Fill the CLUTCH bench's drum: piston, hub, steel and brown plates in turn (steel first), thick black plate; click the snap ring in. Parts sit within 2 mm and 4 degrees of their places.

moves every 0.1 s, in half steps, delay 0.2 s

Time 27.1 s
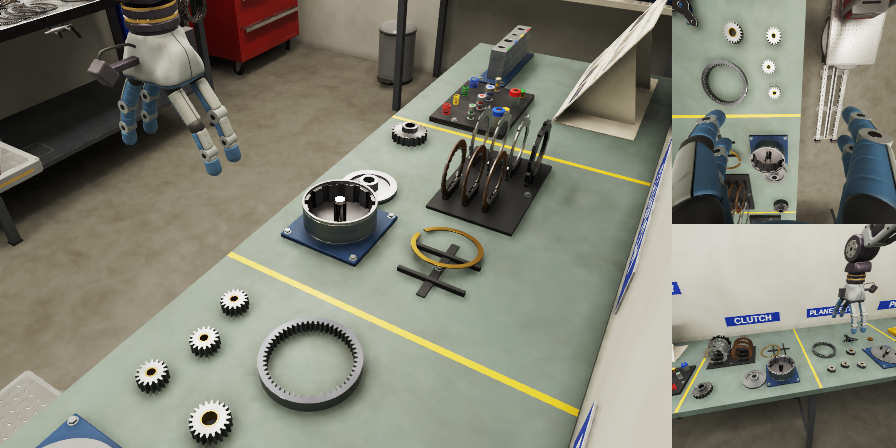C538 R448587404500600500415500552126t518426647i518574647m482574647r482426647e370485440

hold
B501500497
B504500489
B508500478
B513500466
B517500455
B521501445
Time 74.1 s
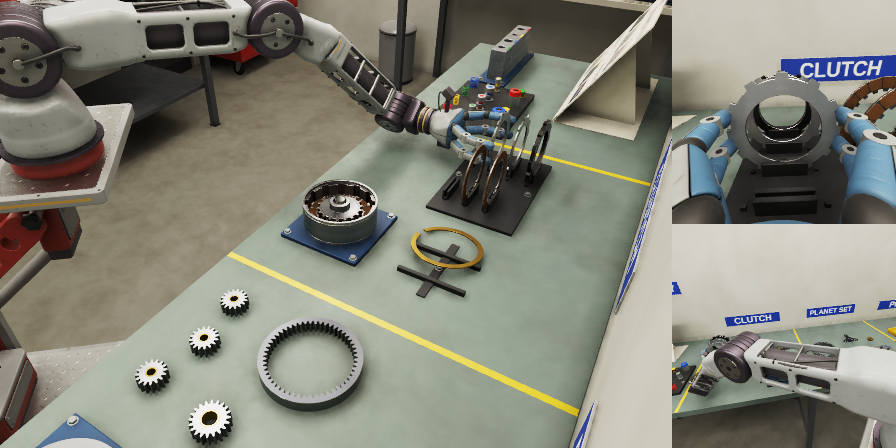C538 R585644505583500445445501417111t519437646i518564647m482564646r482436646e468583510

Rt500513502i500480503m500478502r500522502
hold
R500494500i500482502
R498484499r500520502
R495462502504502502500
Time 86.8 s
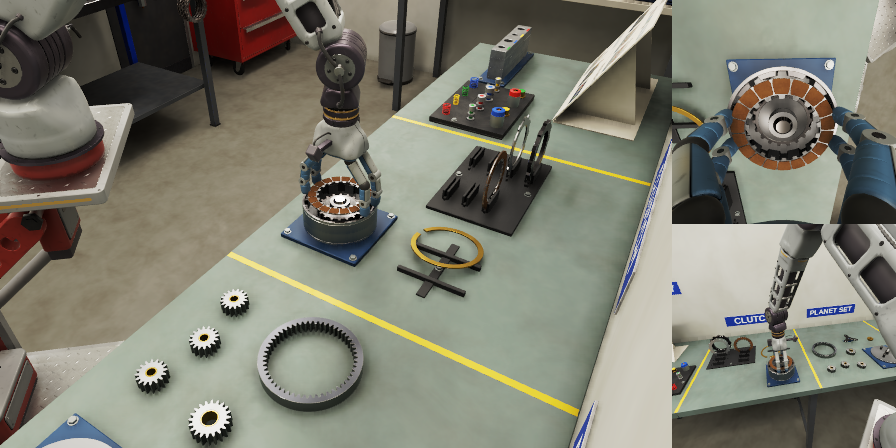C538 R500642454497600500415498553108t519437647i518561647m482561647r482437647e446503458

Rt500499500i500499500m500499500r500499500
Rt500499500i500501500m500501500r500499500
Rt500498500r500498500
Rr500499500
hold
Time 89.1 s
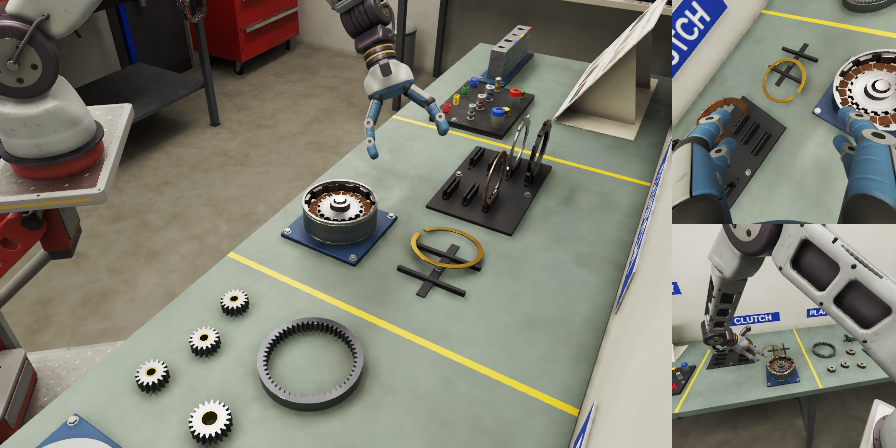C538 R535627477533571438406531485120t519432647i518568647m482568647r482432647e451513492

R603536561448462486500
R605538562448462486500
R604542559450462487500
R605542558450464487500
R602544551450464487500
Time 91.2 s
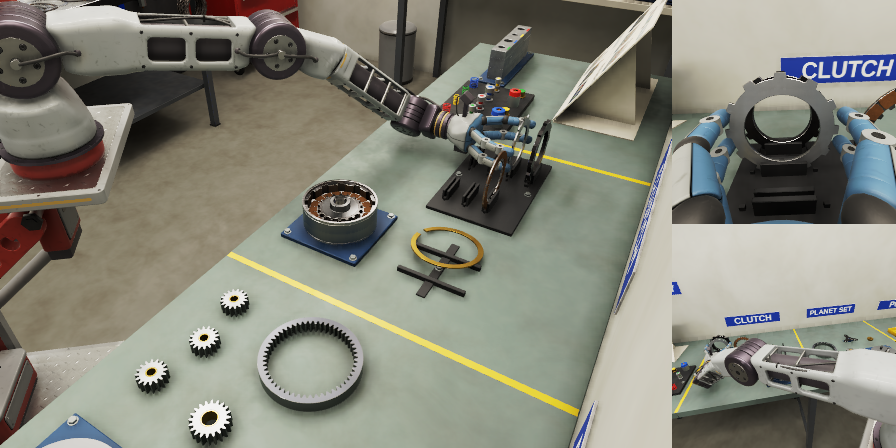C538 R594644500583500445445500417117t519434647i518567647m482566647r482433647e469591505

Rt500499500m500497501
Rt500504501i500491502m500490502r500509502
Rt500510502i500484503m500483503r500517503
Rt500512502i500482503m500481503r500520503
R500496500m500482502
R500490500i500483502
R497474501502502501500
R494456503504504500500
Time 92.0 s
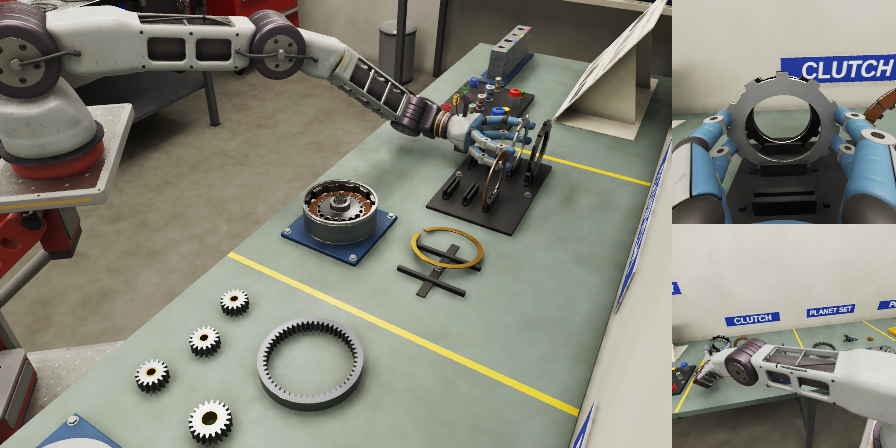C538 R594644499583501445445500417108t518437647i518561647m482562647r482437647e469591505

R481440506514510503500
R463436506529520506500
R442438499540530510500
R421452483548536512500
R405464466553538512500
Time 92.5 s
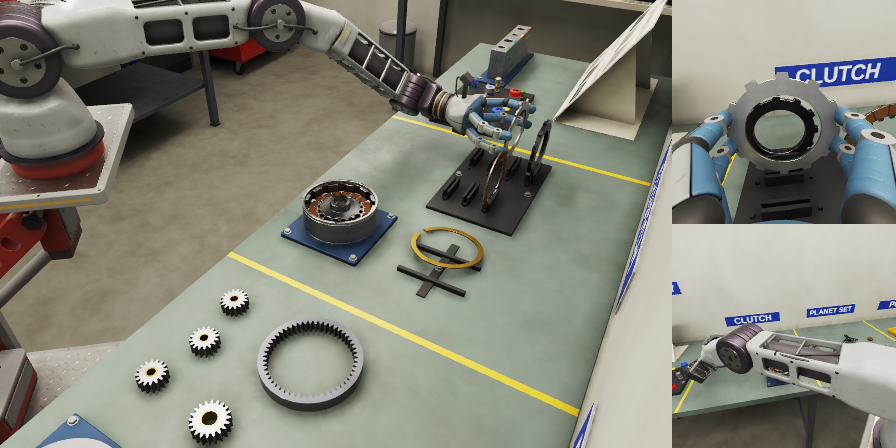C538 R590633500579508439439507421108t519437647i518561647m482562647r482437647e469575507

R396472452554538513500
R393478446554540513500
R391478441554540513500
R391480441553540514500
R392478439553540514500
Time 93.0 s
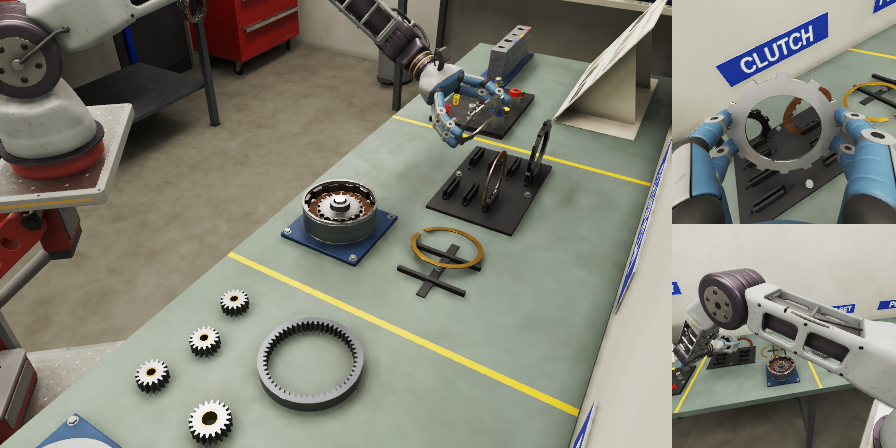C538 R566625491556543430417529452108t519437647i518561647m482562647r482437647e462541505

R392486439554540513500
R391496436554540513500
R390512431554538513500
R391526427554538513500
R391534425554540513500
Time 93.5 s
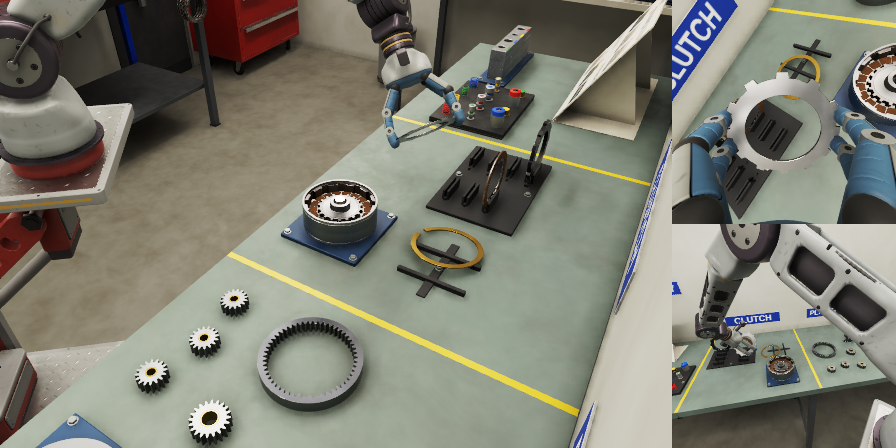C538 R538623477528578444405532497108t519437647i518561647m482562647r482437647e452513490

R391538425553540514500
R396540427552536514500
R409544436548534512500
R433546451538528509500
R461546471529520506500
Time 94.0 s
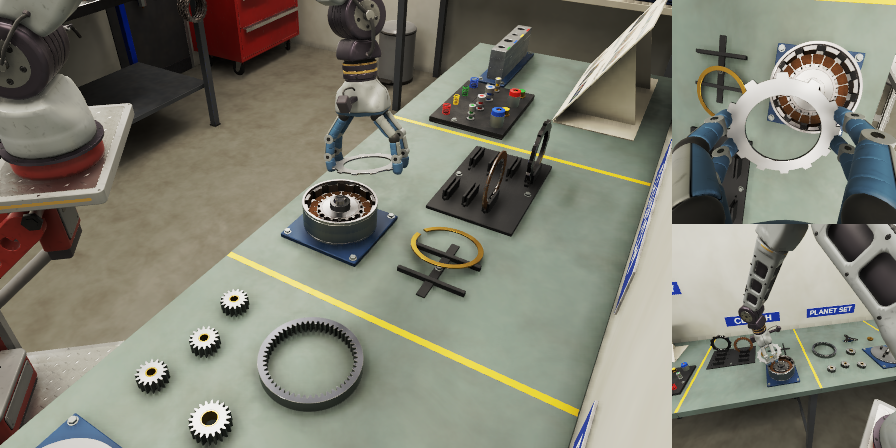C538 R510631460506598479409514539108t519437647i518561647m482562647r482437647e443500469

R482540486516510504500
R496526495
R498512499502502501500
R500504500
hold
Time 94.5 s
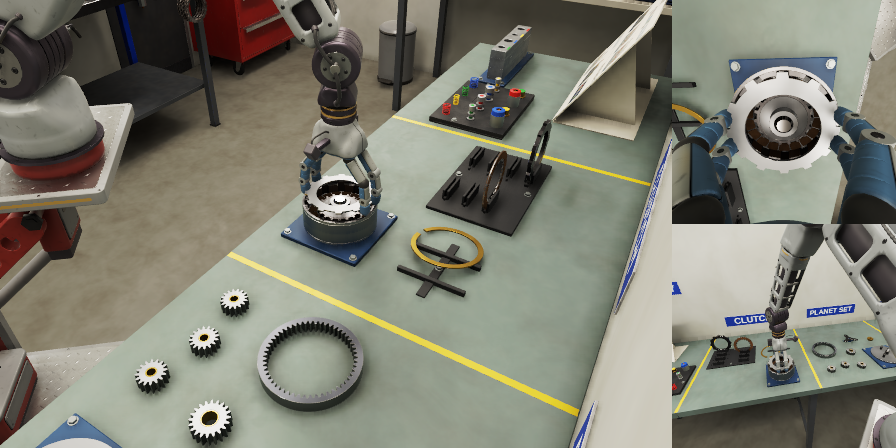C538 R500642454500600500416500554108t519437647i518561647m482562647r482437647e445502458

hold
R500498500502498501500
R500498500501496503500
hold
hold
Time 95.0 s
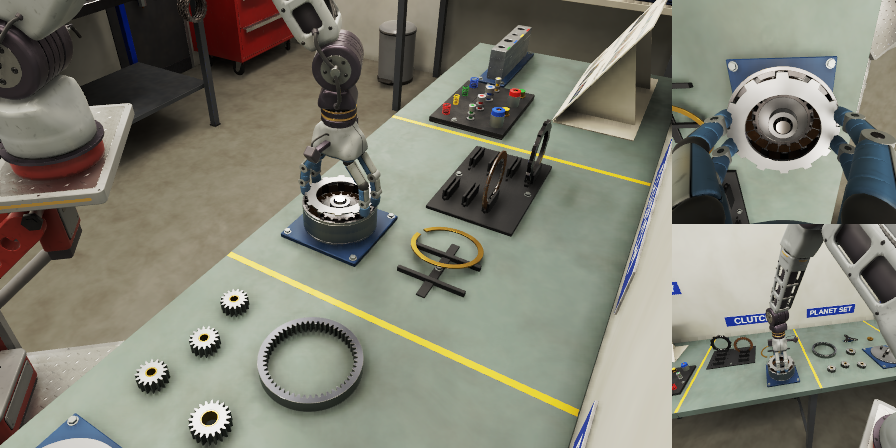C538 R500642454499600501416499553108t519437647i518561647m482562647r482437647e446502458

R500498500502500501500
hold
hold
Ri501483502m501483502r501520503
R500500500t500505501i500492501m500492501r500510502
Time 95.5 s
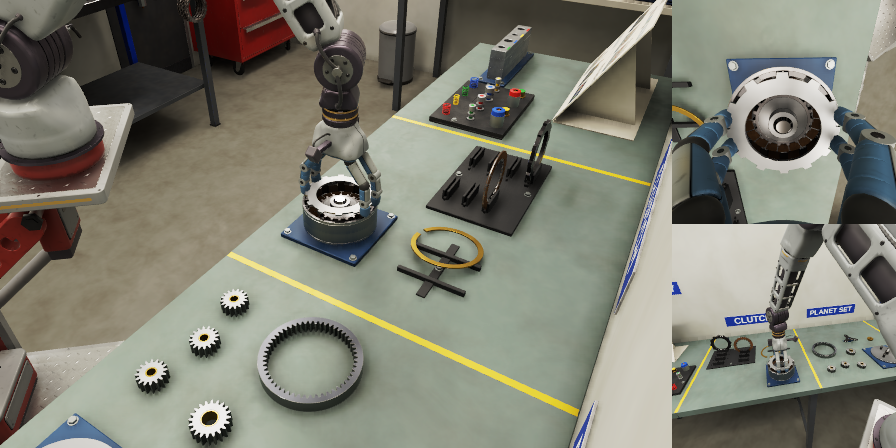C538 R500642454498600502415498553108t519437647i518561647m482562647r482437647e446502458

Rt500499500i500499500m500499500r500500501
Ri500501500m500501500r500499500
Rt500499500
Ri500501500m500501500r500500499
Rt500499500r500499500
Ri500501500m500501500r500499500
Rt500498500
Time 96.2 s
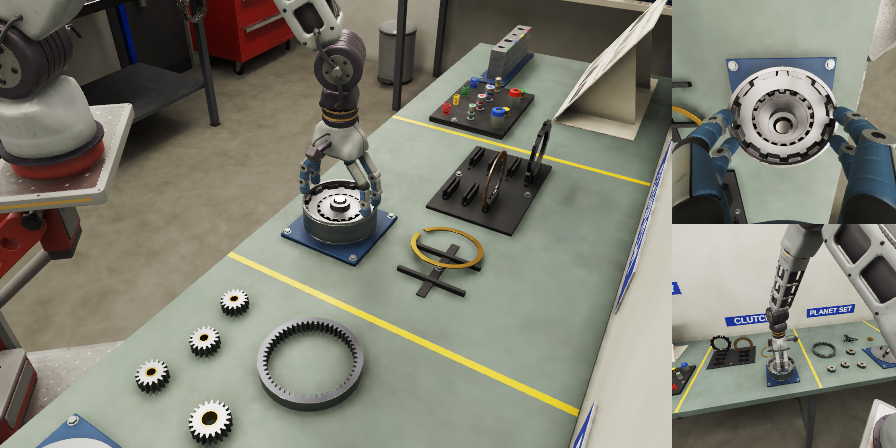C538 R500642454498600502415498553112t519435647i518563647m482564647r482436647e446502458

Ri500502500m500502500
Ri500502500r500499500
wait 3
R500498500498500499500t500504500i500498500m500497500r500503500
R500494500496502498500t500508500i500494500m500494500r500506500
R499488502495504497500t500510500i500491500m500491500r500509500
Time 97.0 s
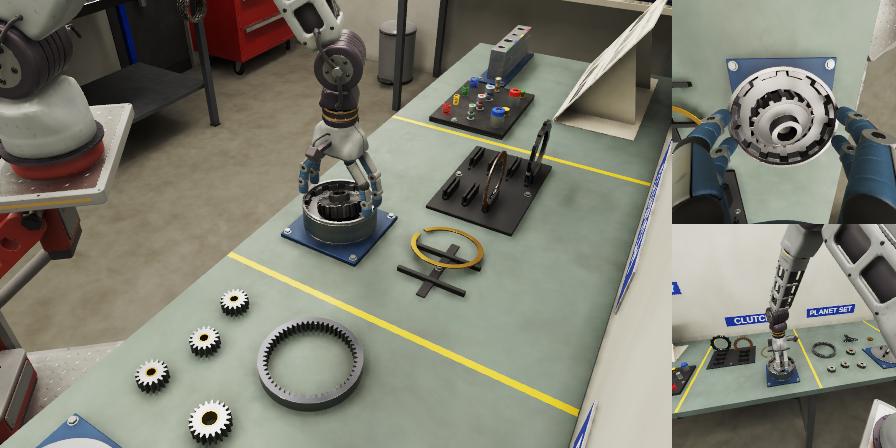C538 R500642454498600502415498553117t519433647i518566647m482566647r482434647e446502458

R499486502493506496500t500509499i500490499m500490499r500510499
R498486504490508497500t500507499i500490499m500489499r500511499
R498490504488508496500i500489500m500489500r500511500
R499496506485510494500t500505500i500489500m500489500r500511500
R498498508484512492500t500506500i500488500m500489500r500511500
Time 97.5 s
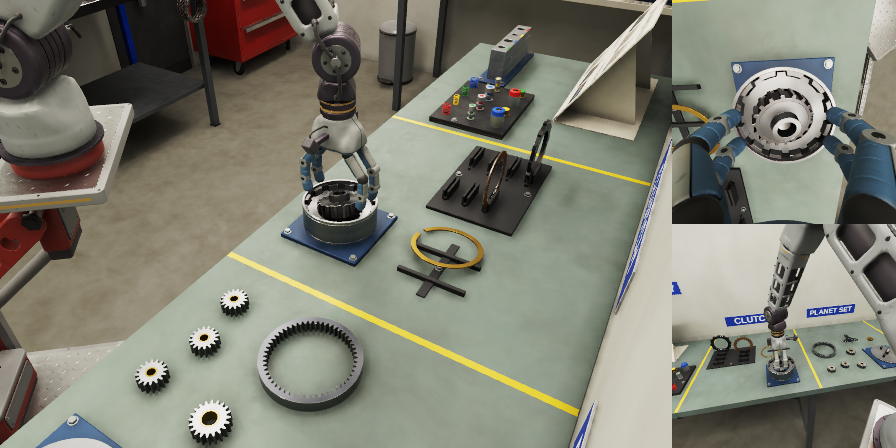C538 R500639454501600496417503556092t519446647i518554646m482554646r482446646e444500460

R498500508484512492500t500508500i500488500m500488500r500512500
R498500508483512493500t500508500i500488500m500488500r500512500
R498502508483512493500t500508500i500488500m500488500r500512500
R497500510483512493500t500508500i500488500m500489500r500512500
R496500507483512493500t500509500i500495500m500495500r500505500
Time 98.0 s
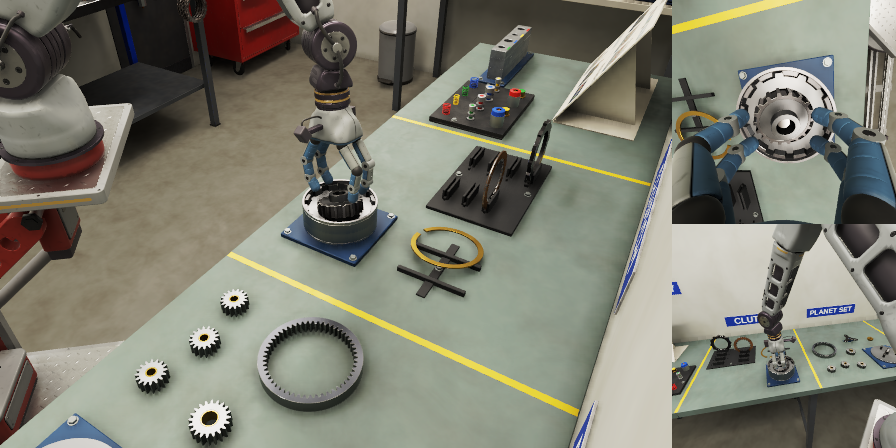C538 R500639455505598483423515563066t519455647i518538647m482537646r482462647e442499465

R499502506485512494500t500510500i500495500m500495500r500505500
R498502504489508494500t500511500i500498500
R499504502493506496500t500502499i500495499m500495499r500505499
R500504500t500506498i500487497m500487497r500513497
R503506499t500502500i500500501m500500501r500500501
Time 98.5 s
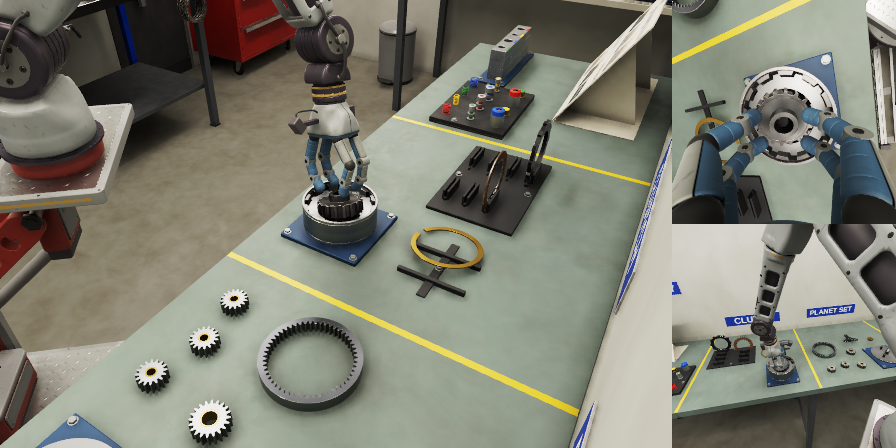C538 R499639456508595470431527567041t519469647i518527647m482527646r482473647e443500471

R501506498t500504500i500497500m500497500r500503500
R501508498t500501501i500506501m500507501r500493501
R499506497i500504500
R499506497m500504501
R499506497
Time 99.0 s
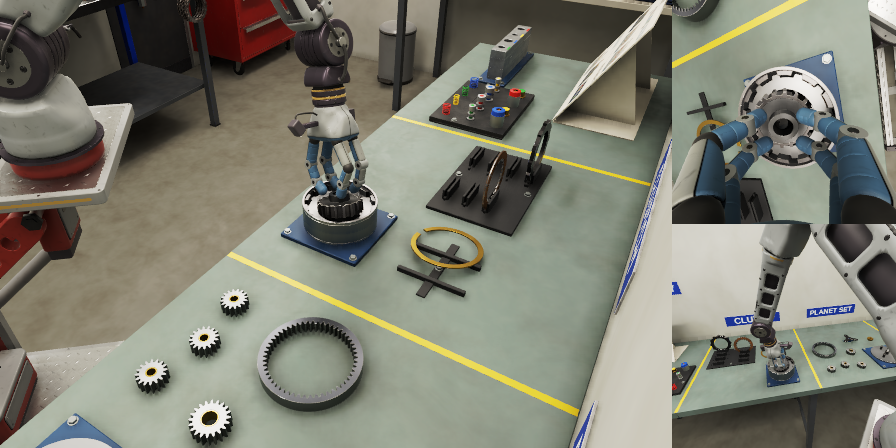C538 R499640456508594468432529567032t519474646i518522646m482522646r482478646e444501472

R501508498
R501506498
R501506498
R501504498
hold
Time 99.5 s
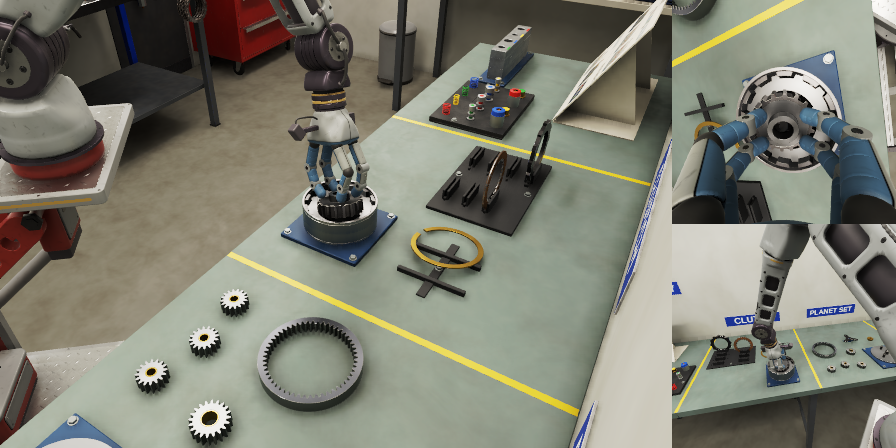C538 R499642456509594468432529567035t519474646i518526646m482526647r482474646e445502471

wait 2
Rt500503500i500497500m500496499r500503500
Rt500504500i500496500m500494499r500504500
Rt500504500i500496500
Rt500504500i500496500m500496500r500504500
Rt500504500i500496500m500496500r500504500
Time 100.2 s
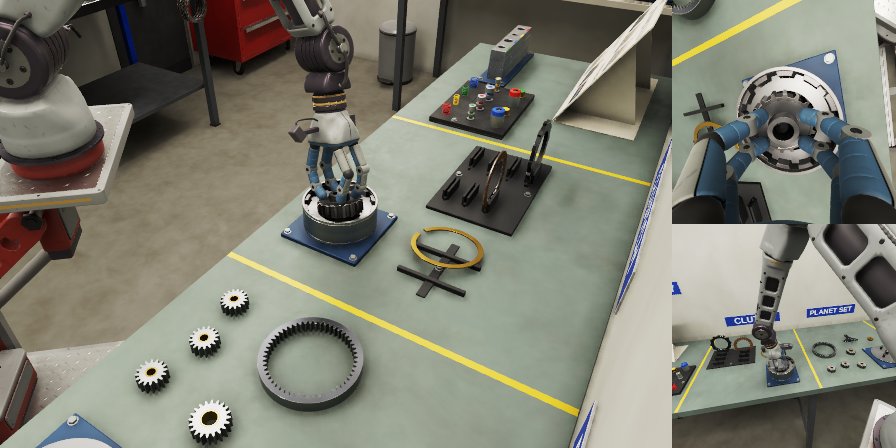C538 R500642455509594468432529567031t519476646i518524646m482523646r482476646e445502471

Rt500504500i500496500r500504500
Rt500504500i500496500m500496500r500504500
Rt500504500i500496500m500496500r500504500
Rt500499500i500496500m500501500r500499500
Rt500501500i500499500m500499500r500501500
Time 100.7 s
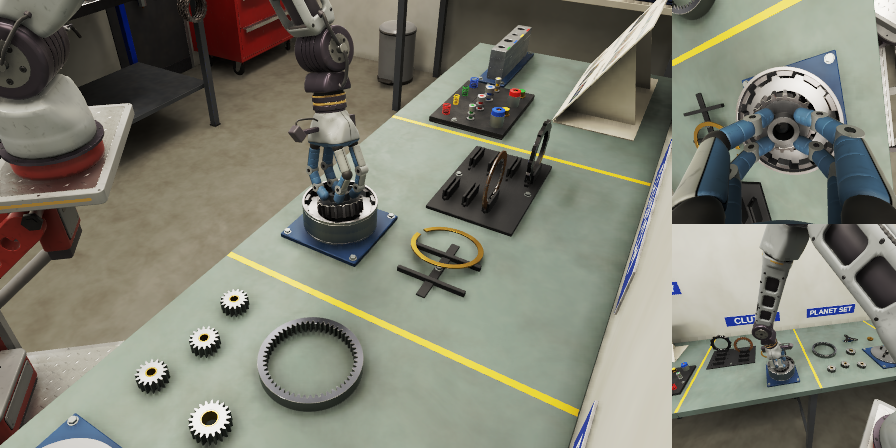C538 R500642455509594468432529567020t519482646i518518646m482518646r482480646e445502471

Rt500508497i500491496m500489496r500510496
Rt500514494i500483492m500481492r500520492
Rt500513495i500484493m500483493r500518493
R500498500m500483493
R501494498502500501500
R501488498505500503500i500485494m500482493r500517493
R499484497510500503500t499511495i500482492m500480491r500519492
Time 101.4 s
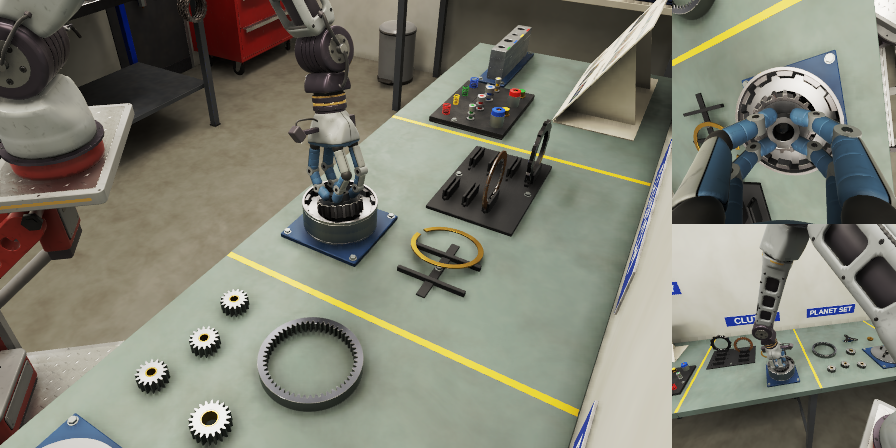C538 R500642455508594468432529567013t519486645i518515645m482516646r482483646e446502471

R500482496514500503500t499513494i500480491m500478490r500522490
R501482494516500504500i500479491m500477490r500523490
R503478495518500505500
R503480495520500506500t499513494
R503482495521500507500
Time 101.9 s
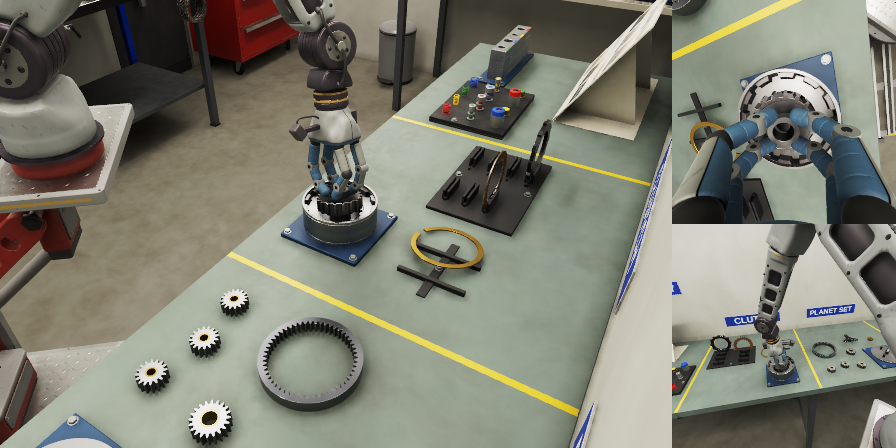C538 R500640455506597477431521569012t519486645i518514645m482515646r482483645e443500467

R501486494520500506500
R501484494520500506500
R502486496516500504500
R502488496512500502500
R500492500508500502500
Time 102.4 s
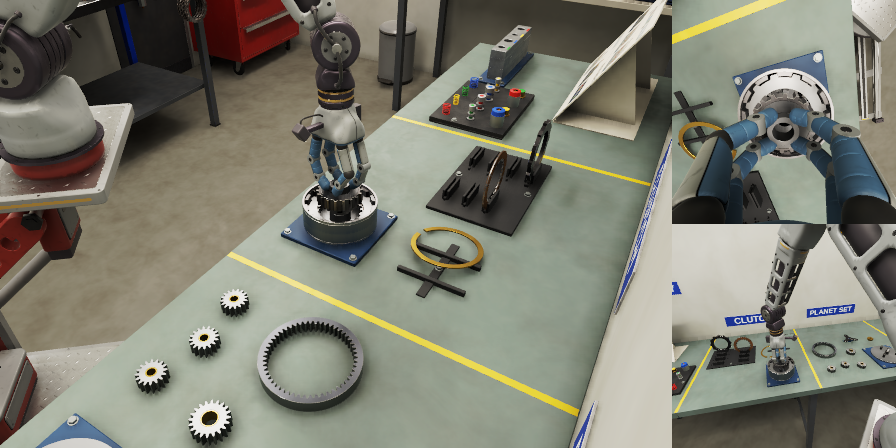C538 R500636454501600494431505572012t520486645i518514645m482515646r482483646e441498461

R501496498
hold
hold
hold
R500500500501502498500
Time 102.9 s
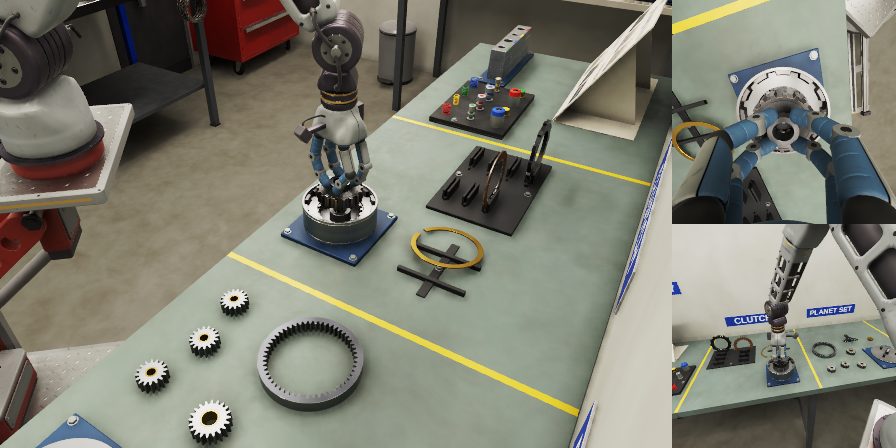C538 R500635454499600500431499572012t520486645i518514645m482515646r482483646e441498459

R498502499501506498500
R498508499500512500500
R499512502500518500500
R499516502501518498500
R500514500501516498500
R500512500
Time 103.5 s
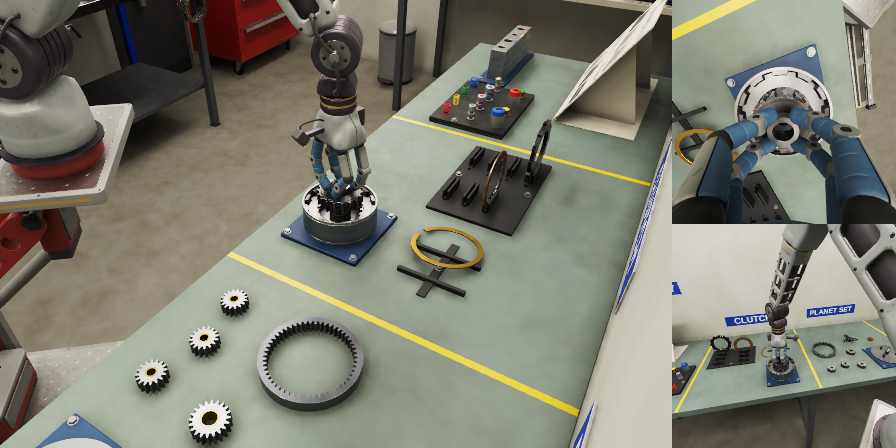C538 R500637454500600501438500578012t520486645i518514645m482515646r482483646e442499459

R500510500500504500500t498513494i501480491m501477489r501523490
R498506499
R500504500
hold
hold
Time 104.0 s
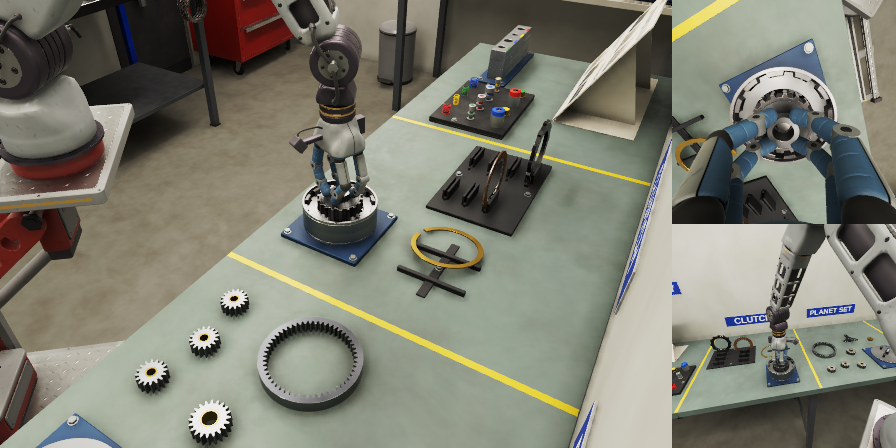C538 R500640454501600501442500582012t519486645i518514645m482515646r482483646e444501458

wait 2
R498500499i501480491m501477489r501523490
R498502499500502500500i501480491m501477489r501523490
Ri501480491m501477489r501523490
R500502500i501480491m501477489r501523490
Ri501480491m501477489r501523490
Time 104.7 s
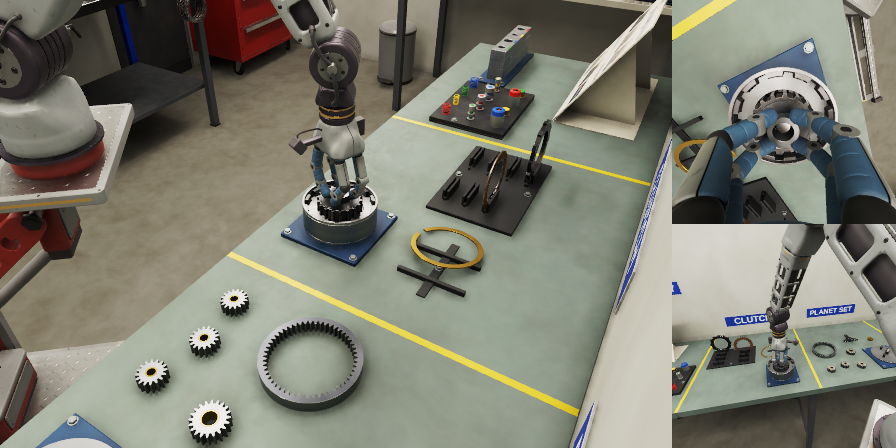C538 R500641454501600501443500582012t519486645i518514645m482515646r482483646e444501458

Ri501480491m501477489r501523490
R498500499i501480491m501477489r501523490
Ri501480491m501477489r501523490
R499502502i501480491m501477489r501523490
R499502502i501480491m501477489r501523490
